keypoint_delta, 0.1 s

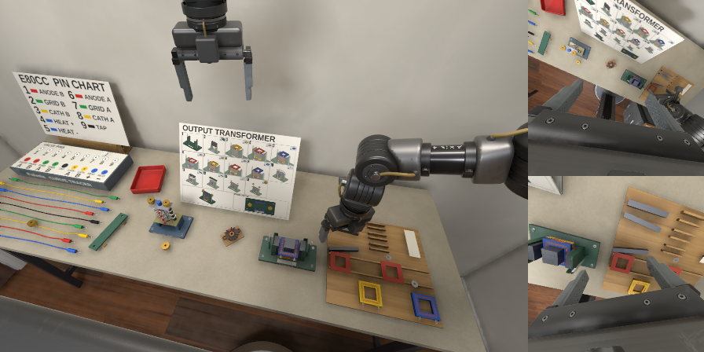R 220 607 325, 0 100 0, 96 0 29, 103. L -92 237 439, 0 100 0, 100 0 4, 110. Base. Camera 736, 0 74 67, 100 0 0

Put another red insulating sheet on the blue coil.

R531542502494500527504500470 L500500500 B500500500
